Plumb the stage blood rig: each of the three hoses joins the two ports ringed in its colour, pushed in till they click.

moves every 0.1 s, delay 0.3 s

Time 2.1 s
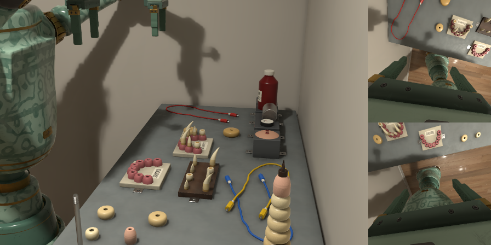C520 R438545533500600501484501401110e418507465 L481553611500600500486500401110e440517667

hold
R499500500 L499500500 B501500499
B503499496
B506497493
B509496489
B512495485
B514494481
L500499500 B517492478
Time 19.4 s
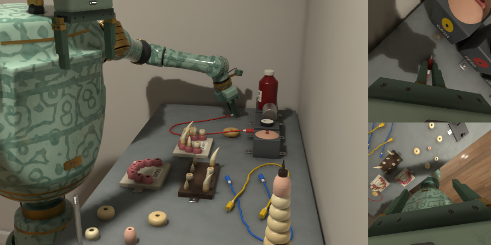C520 R455545461500600500442501419110e407507409 L551636643536592515537500407012e460572640

L503482481500518500500
L502487480500518500500e500500500
L502493480500518500500e503502499
L504500481500517500500e505504498
L506507485500513500500
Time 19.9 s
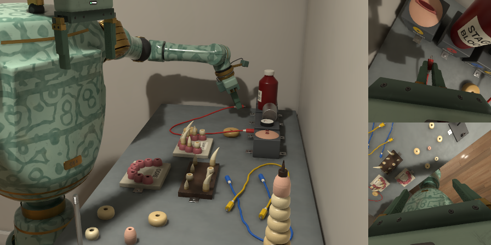C520 R455545461500600500442501419110e407507409 L553624633539592502505500400012e460570641

L509512490500507500500
L508512495
L504507498
L501502499
L500500500
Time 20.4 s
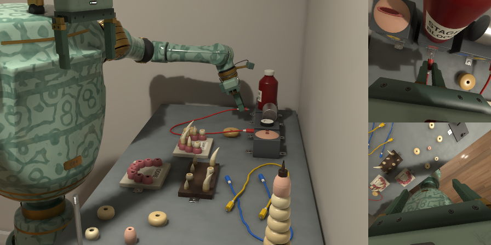C520 R455545461500600500442501419110e407507409 L555626626538592494483500401012e463571640

hold
hold
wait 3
L505500500
L511501500
L513500499
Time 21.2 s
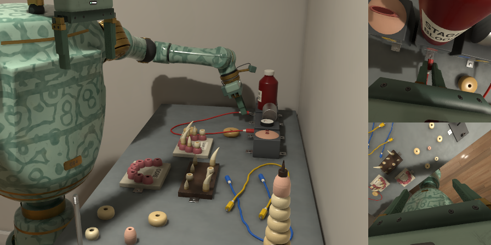C520 R455545461500600500442501419110e407507409 L557628625538592494483500402012e465571640

L511499498
L510499498
L512498498
L515499498e511500496
L518499497
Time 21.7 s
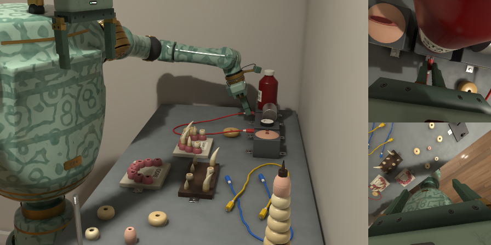C520 R455545461500600500442501418110e407507409 L561628625537593494483500402012e470569639

L516499498
hold
hold
L506499499
L500499500
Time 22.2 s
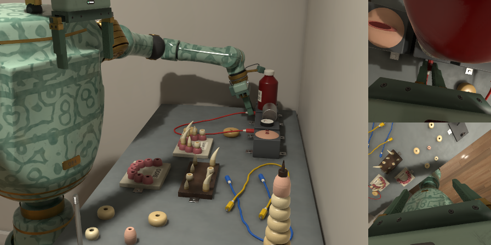C520 R454545461501600500442501418110e407507409 L563628625535593494482500402012e474568638

L499499500499500496500
L498499499
L499499499
hold
hold
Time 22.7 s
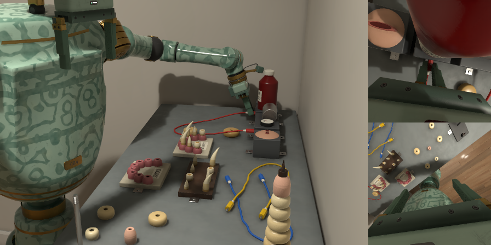C520 R455545461500600500442501419110e407507409 L563628624538592493482500402012e471569638

L499499499500500500523
L499497499
L494487499
L489476497500502500500e490501503
L484468485500506501500e488498504
L483466470500510501500e494495503
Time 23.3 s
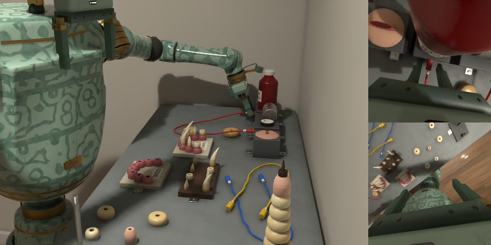C520 R455545461500600500442501419110e407507409 L563628624539592493482500402035e471569638

L483470457500513502500e500492502
L485476450500516502500e507491500
L486479447501517502500e511490499
L487480446501518502500e517489497
L489481444501518502500e522488495
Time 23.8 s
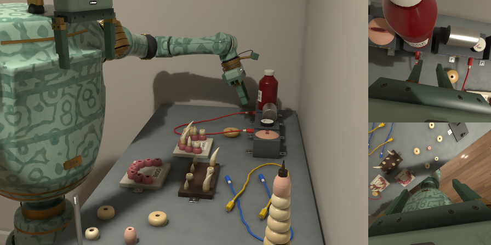C520 R455545461500600500442501419110e407507409 L556613614537592489471500404035e467568640

L491483443500519502500e527486492
L493485443501519502500e530484490
L494487443501519502500e534483486
L495489443501520502500
L497490443501520502500
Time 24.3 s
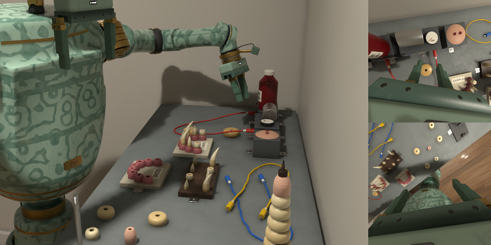C520 R455545461500600500442501419110e407507409 L550603585529594480442501418035e476562638

L498492443501520502500
L500492444501520501500
L500495444501520501500
L500497445501520501500
L500501445501520500500
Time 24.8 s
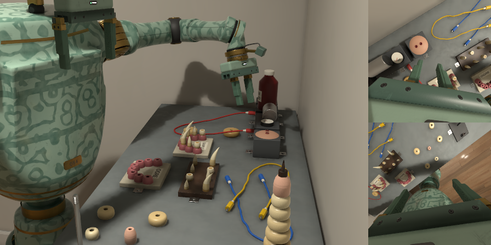C520 R455545461500600500442500418110e407507409 L548598556518595475418500443035e495550628

L500504445501519500500
L500508444501519500500e527488452
L500511444501520500500e524492448
L500515445501519500500e521496445
L500518447501519500500e517503446
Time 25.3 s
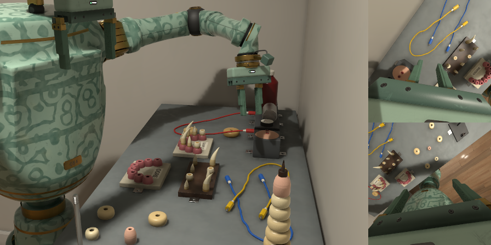C520 R455545461500600500442500418110e407507409 L548597527507596473403500476035e513541607

L500521448501518499500
L499524449501518499500
L499527450501517499500
L499529452501517499500
L500529455501516499500
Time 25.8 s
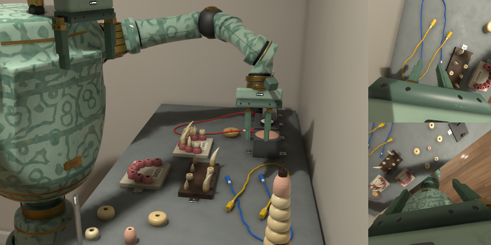C520 R455545461500600500442500419110e407507409 L548606499497597476401499510035e523540578

L500526458501514498500
L500521467500511498500
L500515477500508499500
L501508488500505499500
L501503495
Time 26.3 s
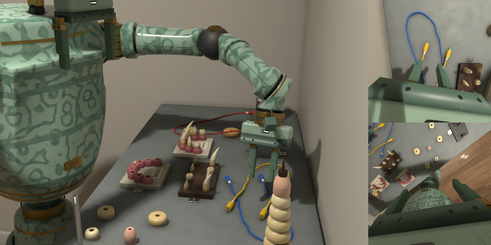C520 R455545461500600500442500419110e407507409 L547621472491598481409499541035e522553545

hold
hold
hold
hold
hold
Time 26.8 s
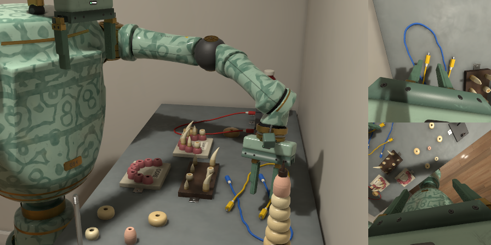C520 R455545461500600500442501418110e407507409 L547625468490598482412500547035e520555540

hold
hold
L500499501
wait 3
L500510499
L500522497500499500500
L500527496
L500524496500499500500
L500518498e495508492
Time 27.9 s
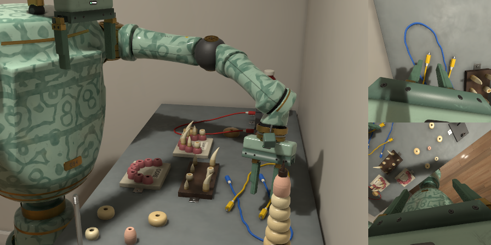C520 R455545461500600500442501419110e407507409 L548626468490598482412500547035e520556540

L499512500
L500506501
hold
L499503500500500500500
L499503500500500500465
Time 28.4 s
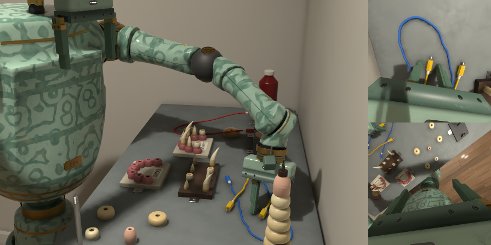C520 R455545461500600500442501418110e407507409 L548637466490598482411500546035e517562536

hold
hold
hold
L499501501
L498489504500498500500
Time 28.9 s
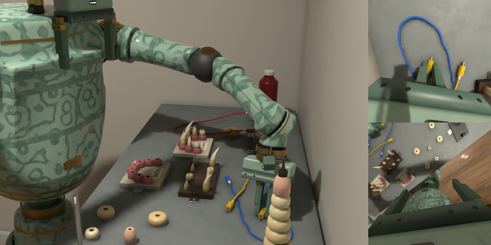C520 R455545461500600500442501418110e407507409 L548637466491598482411500545012e517562536

L497475507500496500500
L497458510500495500500
L496449513500494500500
L496444515500492501500e508463524
L495444516500492501500
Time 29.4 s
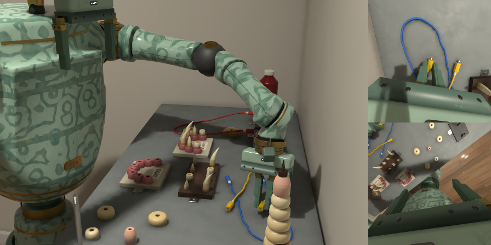C520 R455545461500600501442501419110e407507409 L547628469492598481409501541012e520556542

L495445520501491501500
L496447524501489500500
L497451531501487500500
L498457538500485501500
L500467545500483501500e494477547
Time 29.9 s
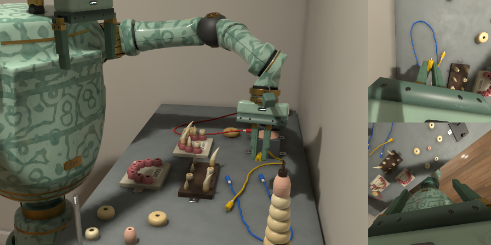C520 R455545461500600501442501419110e407507409 L545603476495598480404500528012e523541553

L501476551501481501500
L502487554501480501500
L502495555501480501500
L503501554501480500500
L504503553500480500500
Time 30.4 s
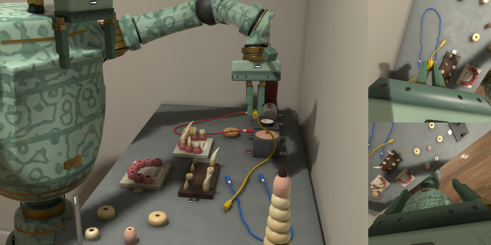C520 R455545461500600501442501418110e407507409 L545585498501598479400500498012e521529575

L504505551500480500500
L504505548500480500500
L503507545500480500500
L503507543500480500500
L503508542500480500500
